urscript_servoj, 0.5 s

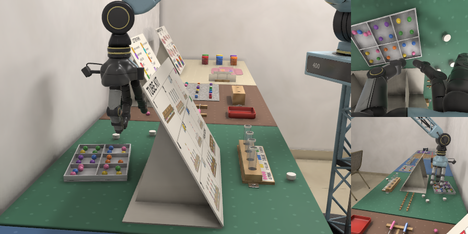R joints -11 52 -16 79 17 51 110, 852 22 93, -1 1 -100, -50 -86 0, 16, tips 0 -20 176, 30 120 161, 0 18 178, -30 120 161. Torso joints 498. Base. Camera 1054 1055 402, -31 -91 -27, -95 32 1
servoj([-0.1970, 0.9149, -0.2829, 1.3840, 0.2979, 0.8933, 1.9281])
rq_move(229)
set_thumb([0.000, -0.020, 0.176])
set_index([0.030, 0.120, 0.161])
set_middle([0.000, 0.018, 0.178])
set_ring([-0.030, 0.120, 0.161])
set_torso([0.498])
set_base([0.000, 0.000, 0.0000])

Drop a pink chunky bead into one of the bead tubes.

servoj([-0.1849, 0.9469, -0.2760, 1.4085, 0.3082, 0.8361, 1.9093])
set_thumb([0.000, -0.021, 0.176])
set_index([0.030, 0.123, 0.158])
set_ring([-0.030, 0.126, 0.156])
set_base([0.000, 0.000, -0.0001])
